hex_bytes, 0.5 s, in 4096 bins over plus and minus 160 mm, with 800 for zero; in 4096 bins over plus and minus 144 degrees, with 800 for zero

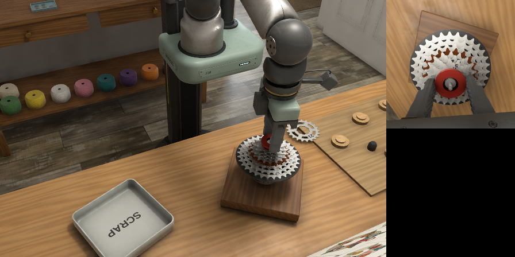R 163 555 595, 0 100 0, 11 0 -99, 41. Base. Camera 711, 0 66 75, 100 0 0

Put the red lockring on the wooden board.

80F7FD70A800800811B73800800800
